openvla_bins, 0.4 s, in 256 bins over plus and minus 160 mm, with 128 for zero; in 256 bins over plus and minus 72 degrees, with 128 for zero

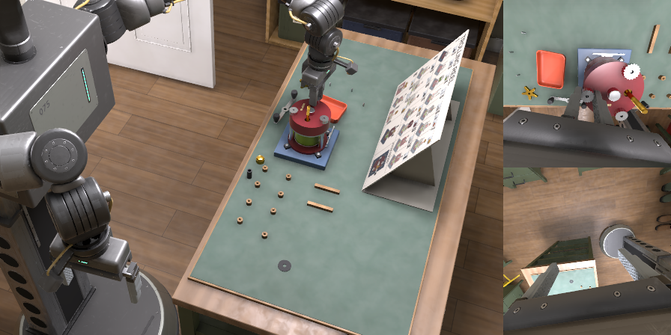R -247 194 1096, -2 66 75, -96 -22 17, 110. L 176 -191 1832, -2 65 76, -54 63 -56, 22. Base. Camera 1418, 2 -65 -76

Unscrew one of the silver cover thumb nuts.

128 128 128 128 128 128 255 128 128 128 129 72 64 76 128 128 128
